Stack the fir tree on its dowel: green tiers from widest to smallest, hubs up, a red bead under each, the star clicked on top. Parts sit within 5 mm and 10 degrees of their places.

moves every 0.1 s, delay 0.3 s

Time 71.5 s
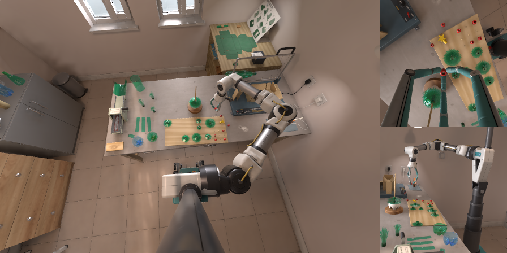C567 R548728391500600500418500442013t500487699i511507699m489507699e606638326

R459451529
R459451529i487490495m512490495
R459452530
R457457532
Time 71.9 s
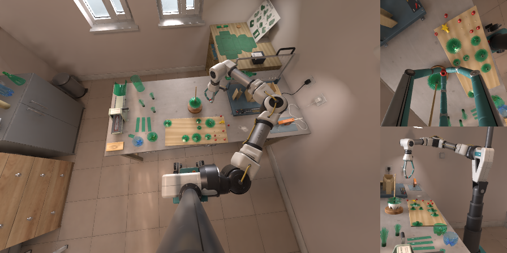C567 R537714400500600500418500442013t500487699i511507699m489507699e597633332

R454464534
R452474535
R454486533
R464501525
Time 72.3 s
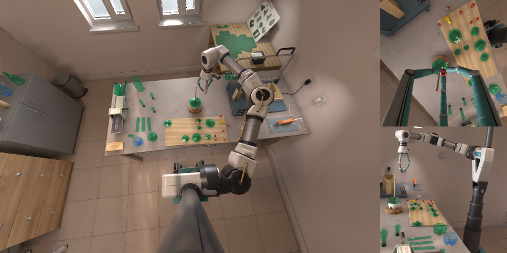C567 R522697413500600499418500442013t500487699i511507700m488506699e575627341

R476511516
R489511508
hold
hold
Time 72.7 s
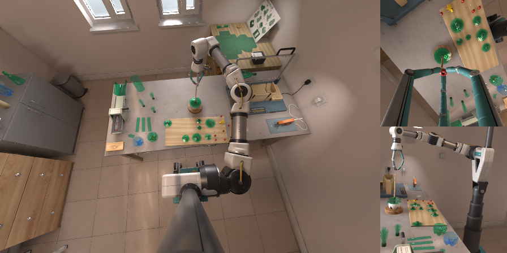C567 R510696423500600499418500442013t500487699i511507700m488506699e556629346

R499500498
hold
R499499498
hold
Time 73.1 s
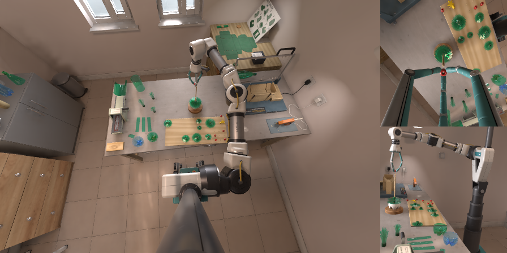C567 R509698424500600500418500442013t500487699i511507700m488506699e554631346

hold
R500499498
R501501497
R503502497
R504503496
R505503496
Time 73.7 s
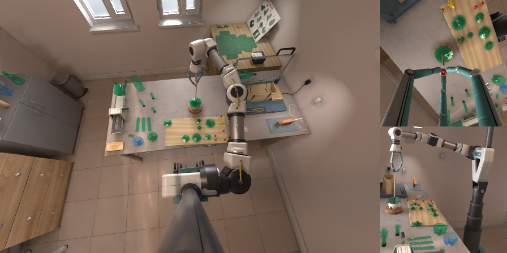C567 R509698424500600500418500442013t500487699i511507700m488506699e555631346

R504503496
R503503496
R502504497
R501505497
